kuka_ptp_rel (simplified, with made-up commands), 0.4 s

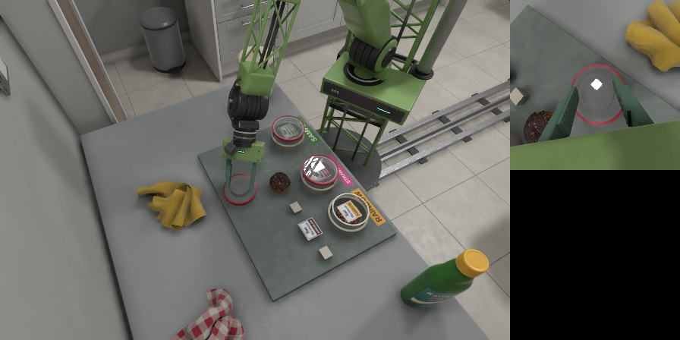R joints 13 34 124 -64 -24 -147, 820 -90 44, 58 24 -78, 38 -93 -1, 57. Torso joints 632. Camera 1205 221 834, -48 -32 -82, -55 84 0

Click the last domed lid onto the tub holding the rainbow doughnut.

PTP_REL {A1 -3.18, A2 -4.49, A3 0.67, A4 -10.19, A5 0.58, A6 8.99}
GRIP(56.0)
